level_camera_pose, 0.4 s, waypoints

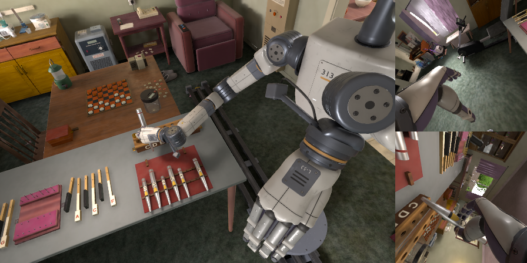R -328 810 756, -37 37 85, -92 -1 -40, 19, tips 15 31 124, 23 65 125, 6 65 125, -10 43 56, -22 42 51. L 91 400 161, 0 100 0, 74 0 67, 96, tips 15 12 123, 21 -106 124, 4 -106 125, -13 -107 122, -28 -104 102. Base. Camera 1816, -7 74 67, 100 10 0
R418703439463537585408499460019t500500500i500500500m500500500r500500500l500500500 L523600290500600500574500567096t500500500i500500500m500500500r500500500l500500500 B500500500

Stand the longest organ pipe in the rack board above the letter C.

R406697453458506591409499458004t502522493i499489496m500490495r499500501l501499501
